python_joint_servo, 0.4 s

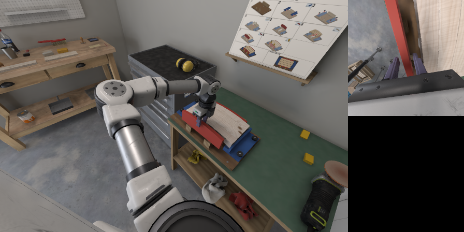R joints -59 105 100 102 77 78 77, 740 76 142, 0 0 -100, 88 -47 0, 36. Torso joints 669. Base. Head 22 45. Camera 245 30 663, 66 27 -71, 37 -93 0
arm.servo_j([-1.026, 1.830, 1.743, 1.788, 1.349, 1.354, 1.341])
arm.gripper.move(0.036)
torso.move(0.669)
base.move(0.000, 0.000, 0.000)
head.move(0.384, 0.784)

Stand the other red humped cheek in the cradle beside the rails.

arm.gripper.move(0.000)
head.move(0.382, 0.784)
